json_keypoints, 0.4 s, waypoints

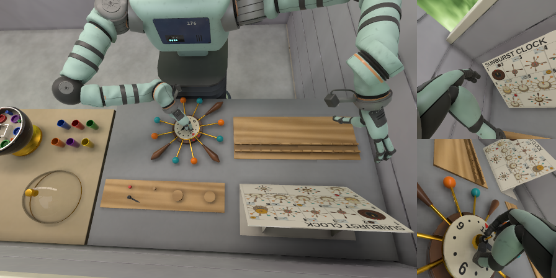R 359 -16 788, 0 0 -100, 72 69 0, 9, tips 15 24 90, 15 53 92, 6 37 55. L 530 478 1101, 0 0 -100, -80 -61 0, 81, tips 13 28 92, 18 -107 92, 4 -108 93. Base. Camera 731 146 1619, -35 -7 -93, -4 100 -6
{"right": {"points": [358.0, -16.4, 908.0, 348.0, -26.3, 787.9, 369.0, -6.4, 788.0], "thumb": [14.7, 23.7, 89.8], "index": [15.0, 53.3, 91.6], "middle": [5.8, 37.0, 54.7]}, "left": {"points": [530.4, 478.4, 1221.0, 490.4, 447.6, 1101.1, 570.4, 508.6, 1100.9], "thumb": [12.6, 28.5, 91.8], "index": [17.7, -106.8, 92.5], "middle": [3.9, -107.5, 93.3]}, "base": [0.0, 0.0, 0.000]}

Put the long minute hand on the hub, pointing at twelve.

{"right": {"points": [358.1, -16.5, 908.7, 346.5, -27.9, 788.7, 370.7, -5.0, 788.8], "thumb": [13.8, 21.0, 90.0], "index": [14.1, 57.1, 91.2], "middle": [4.8, 36.3, 61.6]}, "left": {"points": [530.4, 478.6, 1220.9, 490.4, 447.7, 1101.0, 570.4, 508.7, 1100.8], "thumb": [12.8, 28.9, 91.7], "index": [17.8, -106.8, 92.2], "middle": [3.9, -107.6, 93.2]}, "base": [0.1, -0.1, 0.000]}
